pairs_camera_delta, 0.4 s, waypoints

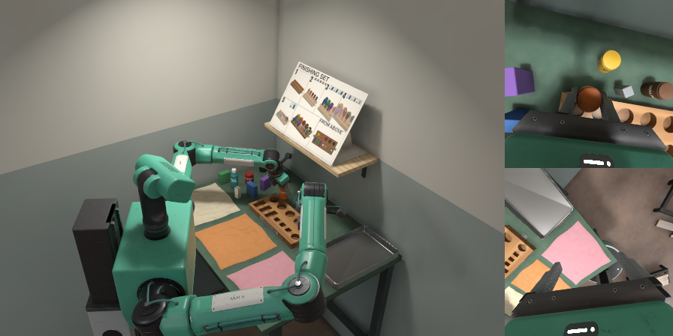R 191 256 1554, 1 84 54, 5 54 -84, 110. L 148 100 2145, 33 66 67, 55 45 -71, 41. Base. Camera 1321, -1 -84 -54

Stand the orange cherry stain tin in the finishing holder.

R: position x=+0 y=+0 z=+0 rotation rx=+0.1 ry=+0.0 rz=-0.1 | L: position x=-9 y=+29 z=-44 rotation rx=-0.2 ry=+0.0 rz=+0.1 grip=-6 | base forward=+0 left=+0 turn_left=+0.0
